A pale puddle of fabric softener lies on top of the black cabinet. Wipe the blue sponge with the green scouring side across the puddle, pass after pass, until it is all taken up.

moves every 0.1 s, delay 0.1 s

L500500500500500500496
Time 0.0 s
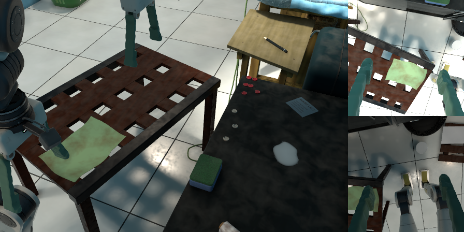C542 R432634353500600500460500408124e430540284 L478616442500600500460500408124e462493497

L504502494499500498500
L512506485497500494500
L519510476496500490500
L525512469495499488500
L528513464494499486500
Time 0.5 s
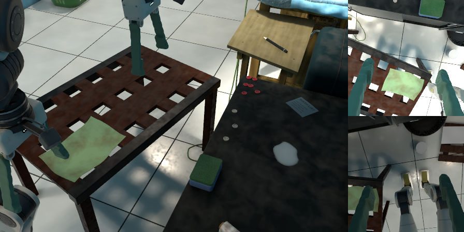C542 R432634353500600500460500408124e430540284 L487621430516599494461501408120e467494491

L531514462493500484500
L531514461492500484500
L531514461492500484500
L530513463493500484500
L527512466493499486500
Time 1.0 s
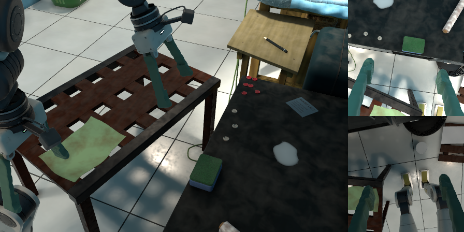C542 R432634353500600500460500408124e430540284 L504629409543589483461501408120e479503476

L522509472494499488500
L517507479495500490500
L511504486497501494500
L505502495
L501500499499500499500
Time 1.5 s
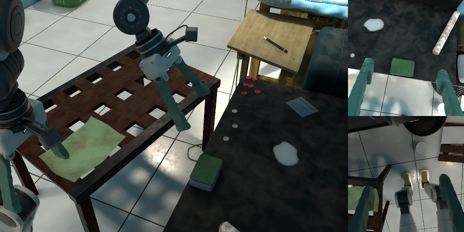C542 R432634353500600500460500408124e430540284 L510632401553582478461500408120e484510470

hold
hold
R500502500 L500502500
R499507500e501508500 L500508500e500510503
R499514500e502515500 L500514501e500518505
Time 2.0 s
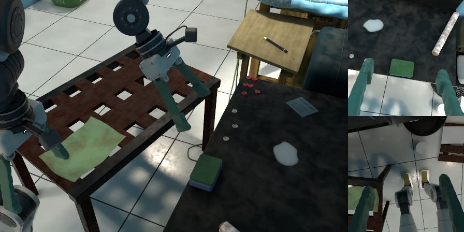C542 R431637353500600500460500408124e430542284 L510635401553582478462500408120e484512471

R500519501e503520500 L499520501e501523505
R500523501e503522500 L500523500500500500500e502526503
R500528500500500501500e502526500 L500528500e503529502
R500525500e502523499 L501525500e502526502
R500521500e502520499 L500521500e502522502
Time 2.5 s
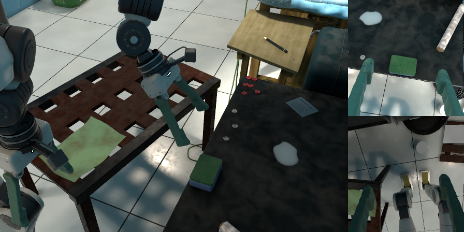C542 R432649353499600500460500408124e432555285 L510647401553582478462500408120e485527472

R499519501e502519499 L500518500e501519502
R498517501e502518499 L500515500e501517502
R498517501501500501500e502519498 L500515499e501517502
R498520501501500502500e502521498 L500517499e502519501
R497522501e502523499 L500519500e502520501
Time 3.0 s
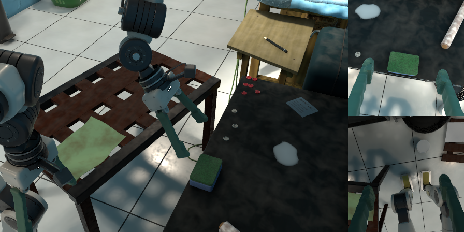C542 R431660353497600501460500408124e433566284 L510656401553582478462500408120e486537473

R497520501501500501500e503522499 L501517500e502518502
R497521501501500502500e503524498 L500518500e502520502
R497524501e503527499 L500521500e502522502
R497524502501500502500e503527499 L501520500e502522502
R498520501e504524499 L501515500e502519503
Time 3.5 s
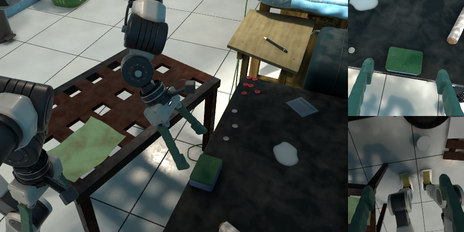C542 R429674354494600503460500408124e434580283 L510668401553582478462500408120e487549474

R499512500e504516499 L500509500e501513503
L500502500e500505502
R500501500
hold
hold
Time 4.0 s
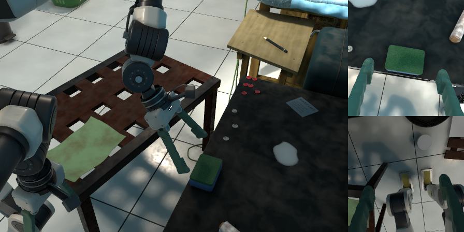C542 R429675354494600503460500408124e435584283 L510669401553582478462500408120e487552475

hold
L507511497
L514522494
L518527492
L518528492
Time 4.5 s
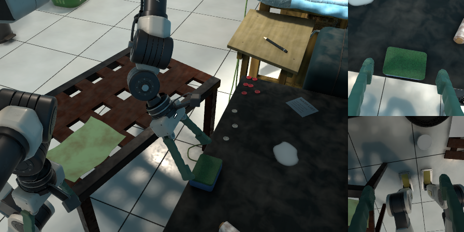C542 R429676354494600503460500408124e435584283 L515677399553582479462500408120e490557470

L514522494499501499500
L509514496
L504507498
L502502499500500500500
hold
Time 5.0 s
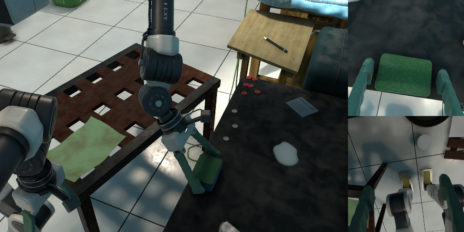C542 R429676354494600503460500408124e435584283 L520684397553582478461500408120e491561466

L500500500500500500460
L499500501500500500460
L499500501500500500460
L500500500500500500465
hold
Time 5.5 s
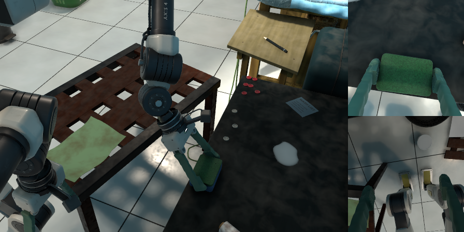C542 R429676354494600503460500408124e435584283 L520684397553582478461500408086e491561467

hold
L500501500500500500497
hold
hold
hold
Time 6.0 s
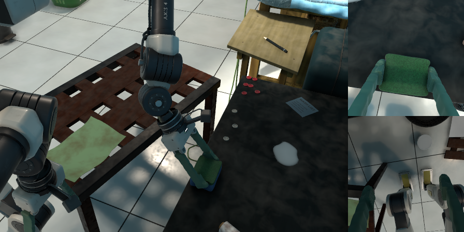C542 R429676354494600503460500408124e435584283 L520684397553582478461500408077e491561467

L505492504
L512484508
L522482512
L530485517
L536491520
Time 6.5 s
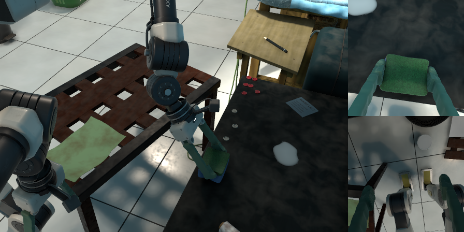C542 R429676354494600503460500408124e435584283 L529677403553582478461500408076e488556473

L539496522
L540499523
L539501523
L536504521
L531507519
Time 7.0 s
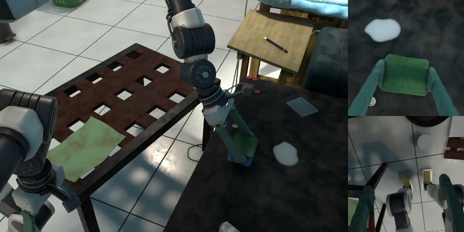C542 R429676354494600503460500408124e435584283 L550677415553582477461500408076e486555478

L524508515
L518507510
L509505505
hold
hold
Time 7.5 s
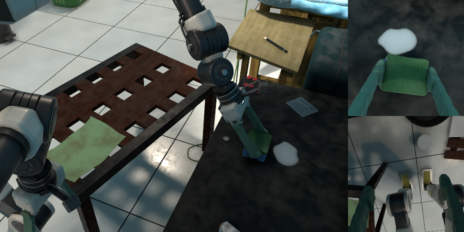C542 R429676354494600503460500408124e435584283 L558680420553582478461500408076e487557476

hold
hold
L502507499
L504513498
L506514498
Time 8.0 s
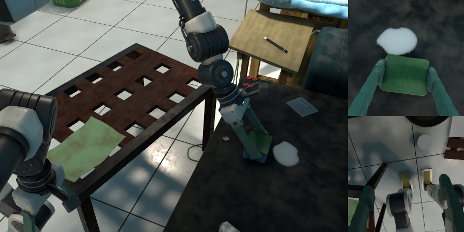C542 R429676354494600503460500408124e435584283 L559683419553582478461500408077e488559474

L509510496
L515506494
L522504491
L526503489
L529502488
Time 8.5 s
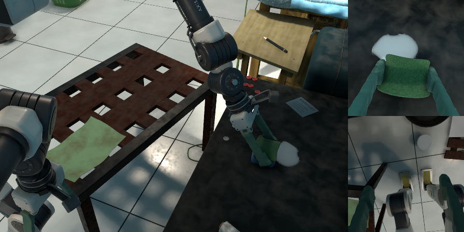C542 R429676354494600503460500408124e435584283 L568685416553582478461500408077e491563467

L531502486
L532502486
L530502487
L528502490
L531502501
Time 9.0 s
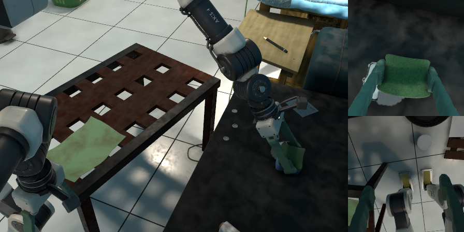C542 R429676354494600503460500408124e435584283 L586685409553582477461500408077e495568453

L531502514
L516502527
R500500501 L498502533
L483502529
L475503521e494485526
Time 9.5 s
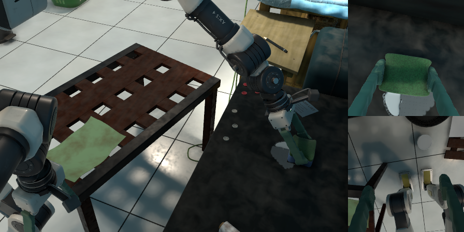C542 R428676354494600503460500408124e435584283 L587685421554581477461500408077e494570457

L470503516
L468503515
L467503515
L467503515
L469503514
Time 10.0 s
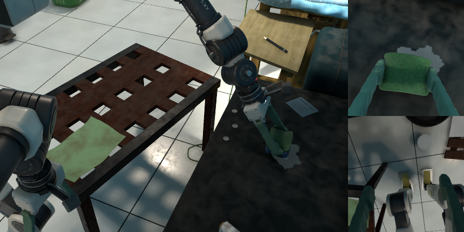C542 R428676354494600503460500408124e435584283 L572685428554581478462500408077e489563472

L472503513
L474503512
L476503511
L485503507
hold
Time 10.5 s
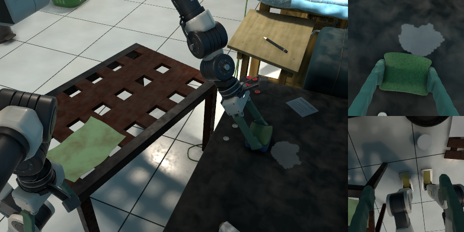C542 R428676354494600503460500408124e435584283 L561685432554581477461500408077e484561481

L497504502
hold
L496502502
L492495497
L486487491
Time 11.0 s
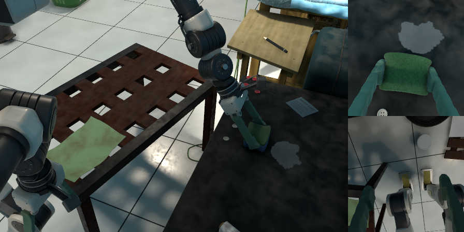C542 R429676354494600503460500408124e435584283 L559684432553581478461500408077e484560482

L479482483
L473484477
L469491472
L466497469
L465500468
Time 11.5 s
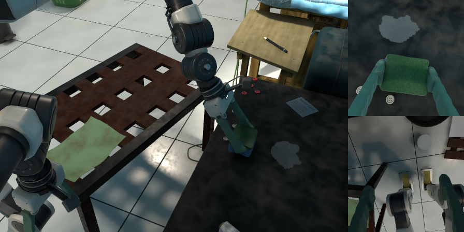C542 R429676354494600503460500408124e435584283 L542677417553582478461500408076e483555483

L465500468
L464500468
L465502469
L469509472
L474514477
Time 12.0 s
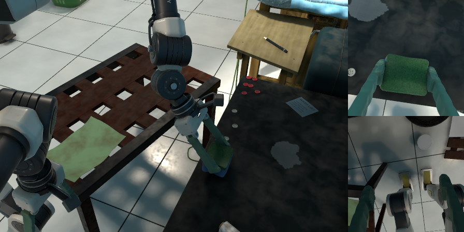C542 R429676354494600503460500408124e435584283 L525679402554582478461500408076e489558472

L483514485
L491512492
L496507496
hold
hold
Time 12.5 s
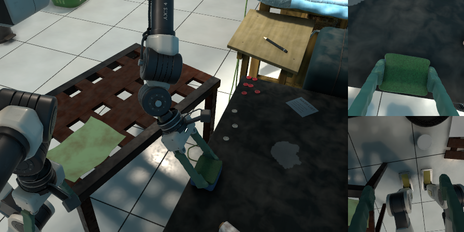C542 R429676354494600503460500408124e435584283 L520684397554581478461500408077e491562467

hold
L500501500500500501540
L500501500500500500540
L500500500500500500540
L500500500500500500539
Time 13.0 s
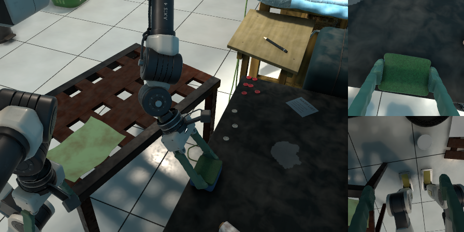C542 R429676354494600503460500408124e435584283 L520684397553582478461500408098e491562467

hold
hold
hold
hold
L499499501
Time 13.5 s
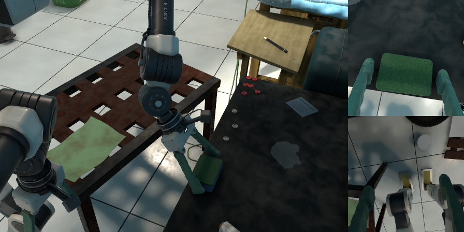C542 R429676354494600503460500408124e435584283 L520684397553582478461500408120e491562467

L494492503
L489483504
L482474506
L476468507
L472467506
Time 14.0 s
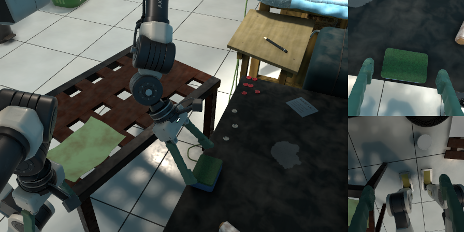C542 R429676354494600503460500408124e435584283 L511671400553582477461500408120e488555473

L472469505
L478476503
L485484502
L492493501
hold
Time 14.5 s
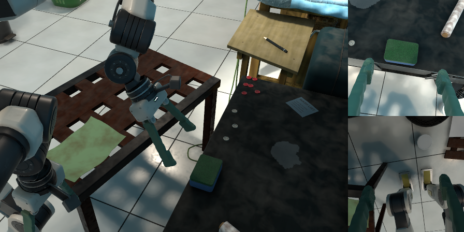C542 R429676354494600503460500408124e435584283 L502661401553581477461500408120e487548475

hold
L500500500
hold
hold
hold
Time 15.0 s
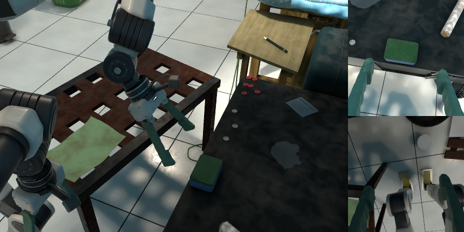C542 R429676354494600503460500408124e435584283 L501661401553582478461500408120e487548474

hold
hold
hold
hold
hold
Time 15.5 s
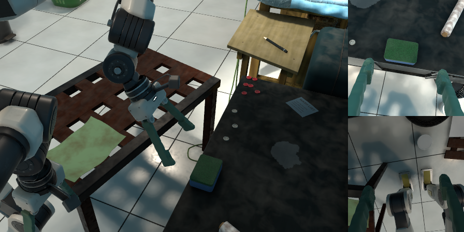C542 R429676354494600503460500408124e435584283 L501661401553582478461500408120e487548474

hold
hold
hold
hold
hold
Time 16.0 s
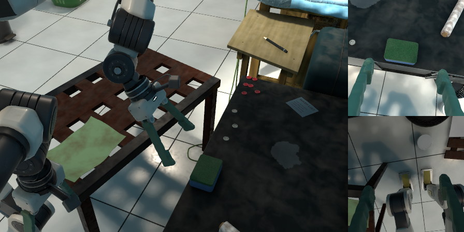C542 R429676354494600503460500408124e435584283 L501661401553582478461500408120e487548474

done
